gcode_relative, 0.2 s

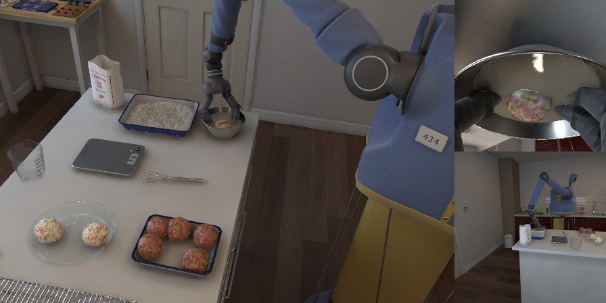R -75 -778 943, 30 42 -85, -82 57 -1, 67, tips 0 -45 177, 15 44 178, -15 44 178. Base. Camera 1088 -60 1890, -67 -40 -62, -55 83 6

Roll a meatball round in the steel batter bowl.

G91 G1 X0.0 Y0.0 Z0.0 A0.0 B0.0 C0.0 S67.8
